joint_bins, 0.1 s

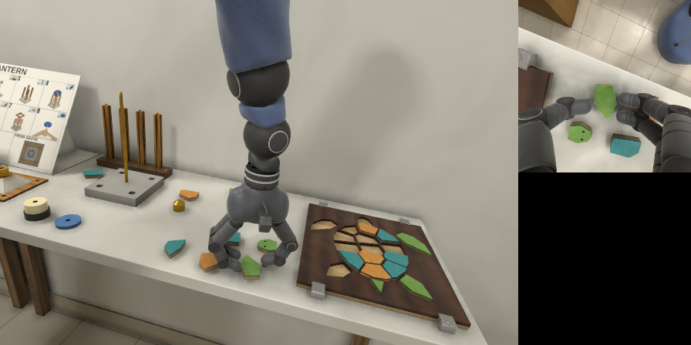R joints -14 134 -49 117 -17 17 24, 371 -782 13, 0 0 -100, 0 100 0, 39, tips 0 -31 159, 15 30 161, -15 29 161. Torso joints 639. Base. Camera -91 -711 409, 91 -13 -39, -9 -99 11

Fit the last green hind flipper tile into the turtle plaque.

128 128 128 128 128 128 128 61 128 130 128 128 126 128 128 126 128 128 128 128 128
